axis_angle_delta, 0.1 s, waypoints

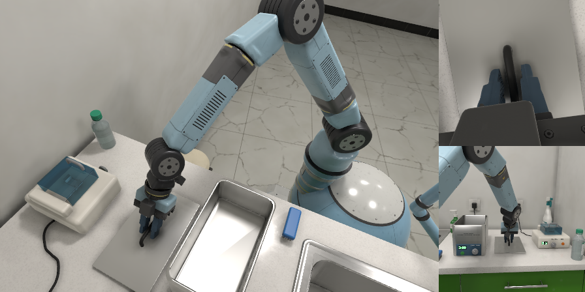R 599 592 941, 1 49 -87, 100 -3 0, 24. Camera 350 785 1632, 22 -61 -76, -91 -40 6

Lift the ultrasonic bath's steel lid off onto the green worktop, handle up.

position: -0.1 -0.3 0.4; rotation: 0.57 0.81 0.16 0.4; gripper: 6.4
